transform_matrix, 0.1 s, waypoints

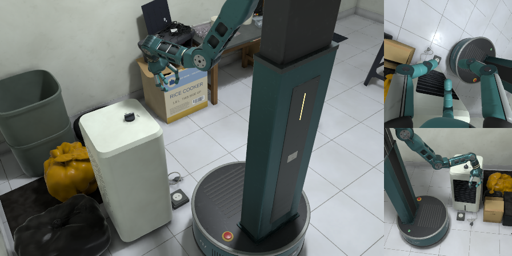R 501 82 658, -20 -32 -93, -98 8 19, 50, tips 0 -33 152, 29 17 153, -29 17 153. Camera -708 746 1525, 65 -42 -64, -57 -82 -4
matrix: -0.011 -0.979 -0.202 0.501 -0.945 0.076 -0.318 0.082 0.327 0.188 -0.926 0.658; gripper: 0.050; thumb: 0.000 -0.033 0.152; index: 0.029 0.017 0.153; middle: -0.029 0.017 0.153

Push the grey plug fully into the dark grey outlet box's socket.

matrix: -0.023 -0.979 -0.203 0.501 -0.947 0.086 -0.309 0.082 0.320 0.186 -0.929 0.646; gripper: 0.049; thumb: 0.000 -0.034 0.153
